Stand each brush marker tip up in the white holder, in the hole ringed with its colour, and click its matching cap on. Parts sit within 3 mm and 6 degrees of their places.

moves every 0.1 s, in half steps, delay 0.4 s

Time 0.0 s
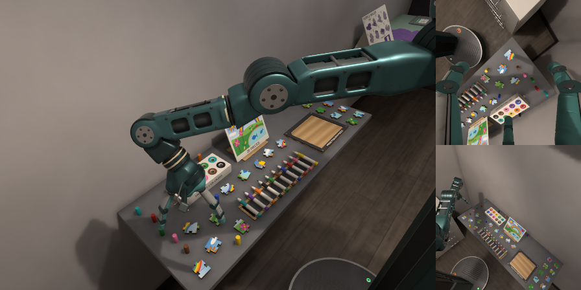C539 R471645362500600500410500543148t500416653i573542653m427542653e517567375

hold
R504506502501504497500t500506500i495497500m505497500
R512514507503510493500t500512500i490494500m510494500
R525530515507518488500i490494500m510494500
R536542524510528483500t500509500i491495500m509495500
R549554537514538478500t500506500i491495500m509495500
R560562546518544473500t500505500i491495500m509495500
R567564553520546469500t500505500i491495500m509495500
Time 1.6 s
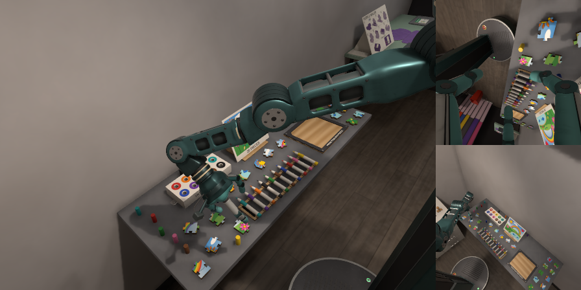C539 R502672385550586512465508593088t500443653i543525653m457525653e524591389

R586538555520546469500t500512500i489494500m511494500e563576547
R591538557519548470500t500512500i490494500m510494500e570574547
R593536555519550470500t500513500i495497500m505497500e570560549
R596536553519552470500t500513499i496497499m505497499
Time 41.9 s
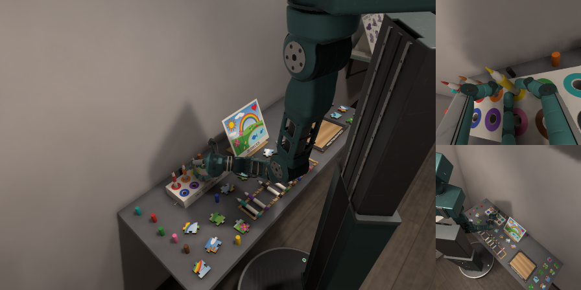C539 R459702456421551534560576526027t500479652i521512652m484509651e540643397

R528482489
R518488491m502499500
R507496496
hold
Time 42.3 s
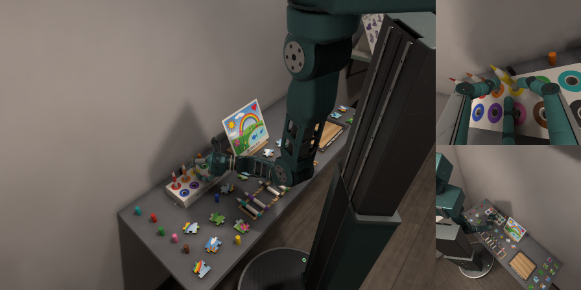C539 R464699454421551534560576526036t500475653i523513652m476514652e542644391

hold
hold
hold
R508490498t500502499i498499499m501499499
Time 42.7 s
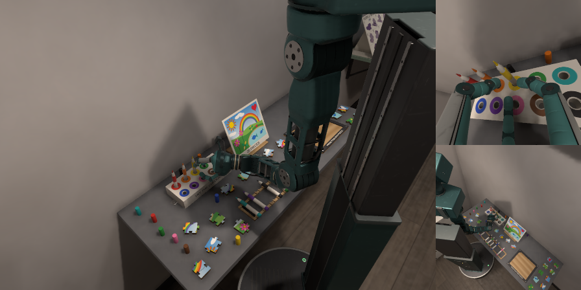C539 R466698453421551534560576526035t500475653i523513652m478513652e544644389

R518482498t500505498i494496498m505497498
R540484494497500497500t500501500i499499500m501500500
R562490493494502491500t500504499i496497499m504498499
R581496488482506476500t500506498i492496497m508495497
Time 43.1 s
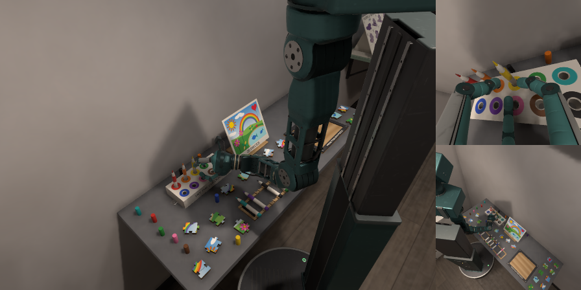C539 R467697453421550534560576526035t500475653i523513652m478513652e544644388

R594502487471508460500t500500501i499500500m500500501
R602504487467512452500t500497502i503502502m497502502
R606508488469512452500t500495502
R608510487470512454500
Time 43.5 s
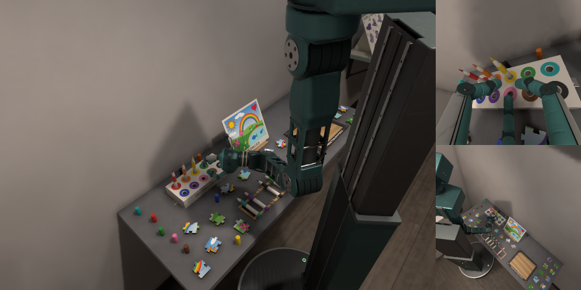C539 R479695451425559532566573520024t500480651i517510651m482510651e545643379

R609510489470512454500i501501500
R608508487468510454500
R606508488467510452500
R606510488467512451500
